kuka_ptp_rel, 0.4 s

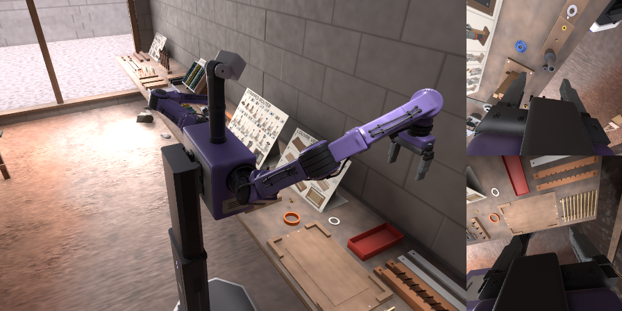R joints 159 42 26 60 79 138 124, 485 -472 557, 0 0 -100, 0 -100 0, 94. L joints 62 125 105 121 -55 -89 -45, 270 549 232, 0 2 -100, -93 -38 -1, 67. Torso joints 811. Base. Camera -355 -1025 1131, 35 77 -52, 91 -42 -1

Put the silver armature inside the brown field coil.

R: PTP_REL {A1 0.13, A2 0.14, A3 -0.08, A4 0.08, A5 -0.05, A6 -0.01, A7 -0.06}
L: PTP_REL {A1 0.04, A2 0.24, A3 -0.70, A4 1.35, A5 -1.07, A6 0.98, A7 0.69}
